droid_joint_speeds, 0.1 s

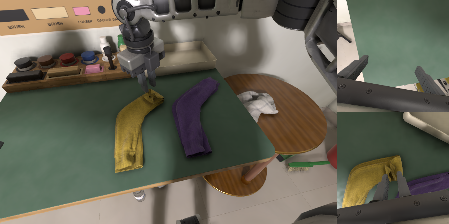R joints 104 16 -106 81 -79 83 30, 496 -62 846, 4 -7 -100, 53 -84 8, 20. L joints 103 82 -91 128 -87 85 -158, 369 304 889, 23 -10 -97, -40 -91 0, 110. Torso joints 278. Base. Head -15 48. Camera 116 -20 1149, 65 -17 -74, -26 -97 0

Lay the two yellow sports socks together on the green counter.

[-0.14, 0.19, 0.16, -0.16, 0.24, -0.06, -0.33, 0.82, 0.00, -0.01, 0.00, -0.01, 0.00, 0.00, 0.00, 0.00, 0.000, 0.000, 0.000, 0.00, 0.00, 0.00]
